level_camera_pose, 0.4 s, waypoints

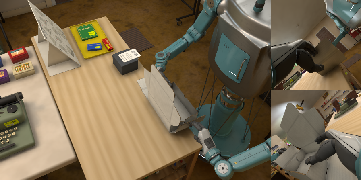R 137 1061 927, 43 9 -90, -90 -8 -44, 75, tips 16 2 126, 21 91 126, 6 93 125. L 263 1048 646, -34 62 71, 27 79 -56, 46, tips 15 -16 124, 21 -77 125, 5 -77 125. Base. Camera 1899, 0 76 65, 100 1 0
R534765482543509410410492456075t500500500i500500500m500500500 L566762411466562571527579444046t500500500i500500500m500500500 B500500500

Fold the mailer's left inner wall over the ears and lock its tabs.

R534766482543509410410493456075t499500500i500501500m497501500 L561759421465562571527579444046
